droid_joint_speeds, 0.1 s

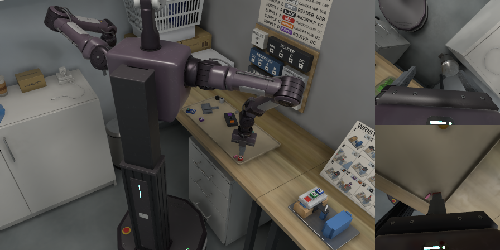R joints 66 98 -118 126 -42 -25 -74, 206 -374 794, 1 0 -100, 1 -100 0, 0. L joints -30 116 11 108 -63 15 121, 410 422 975, 0 0 -100, 0 100 0, 110. Torso joints 768. Base. Camera -963 -500 1864, 74 26 -62, 33 -95 -1

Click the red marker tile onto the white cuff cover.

[0.04, 0.17, 0.13, 0.14, -0.20, 0.03, 0.03, 0.70, -0.01, 0.00, 0.00, 0.00, 0.00, 0.00, 0.00, 0.00, 0.000, 0.000, 0.000, 0.00]
